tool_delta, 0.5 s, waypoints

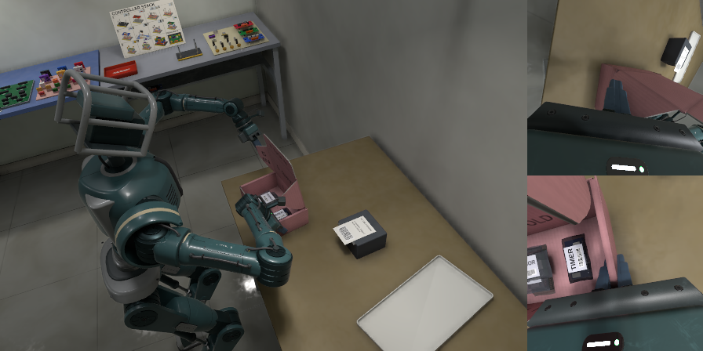R -69 1080 906, 45 86 23, 44 1 -90, 9. L -123 973 1194, 43 80 -41, 36 -57 -74, 0. Base. Camera 1113, -8 67 74, 99 12 0

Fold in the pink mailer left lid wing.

R496501506499500502491 L463549532500542500500 B500500500
